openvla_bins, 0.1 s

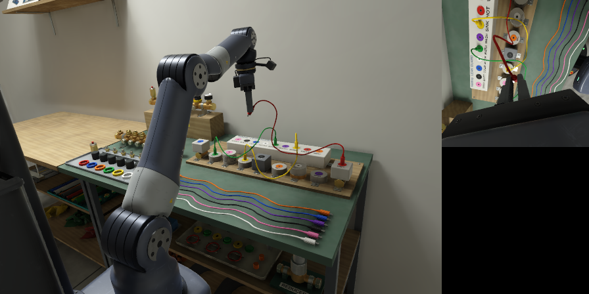R 100 -135 985, 14 92 37, -8 39 -92, 12. Base. Camera 1362, -8 -93 -37

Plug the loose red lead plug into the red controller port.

143 124 129 127 130 107 1 128 128 128
